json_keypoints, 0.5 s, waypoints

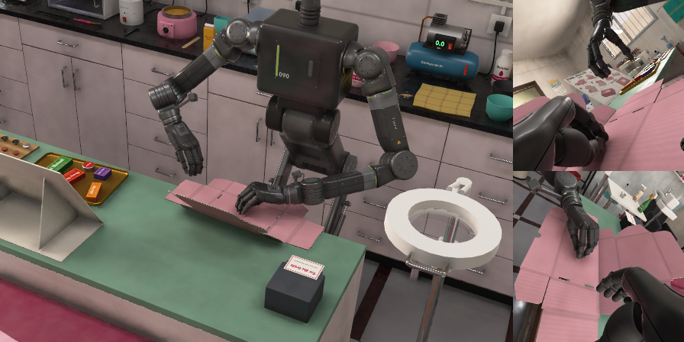R 425 -195 905, 0 2 -100, 38 93 2, 79, tips 15 0 125, 21 93 126, 4 93 126, -12 93 121, -28 93 108. L 427 -8 812, 36 -60 -71, -37 61 -70, 0, tips 14 -50 122, 21 -56 126, 4 -52 125, -12 -50 121, -28 -52 109. Camera 1910 685 2005, -77 -34 -54, -43 90 5
{"right": {"points": [424.0, -196.6, 1025.5, 405.9, -240.4, 904.7, 443.2, -149.2, 906.3], "thumb": [14.8, -0.2, 124.7], "index": [21.0, 93.5, 125.7], "middle": [3.7, 93.2, 125.6], "ring": [-12.2, 92.9, 121.3], "little": [-27.5, 93.0, 107.8]}, "left": {"points": [383.5, 64.3, 897.0, 423.6, -1.8, 804.7, 431.0, -13.9, 818.7], "thumb": [14.1, -50.2, 121.7], "index": [21.2, -55.8, 126.2], "middle": [3.6, -52.3, 125.4], "ring": [-12.5, -49.6, 121.1], "little": [-27.6, -52.3, 109.3]}}

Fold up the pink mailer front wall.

{"right": {"points": [351.2, -174.8, 1005.1, 346.2, -187.2, 879.7, 378.7, -118.7, 895.6], "thumb": [14.9, 13.1, 124.7], "index": [20.9, 85.3, 125.6], "middle": [3.7, 83.5, 125.6], "ring": [-12.2, 82.6, 121.3], "little": [-27.3, 84.5, 109.0]}, "left": {"points": [400.7, 52.3, 937.7, 423.6, 9.7, 826.6, 436.9, -15.7, 844.2], "thumb": [15.0, -30.2, 123.7], "index": [21.3, -62.9, 125.1], "middle": [3.9, -63.6, 125.1], "ring": [-12.5, -63.5, 121.5], "little": [-27.6, -65.0, 109.3]}}
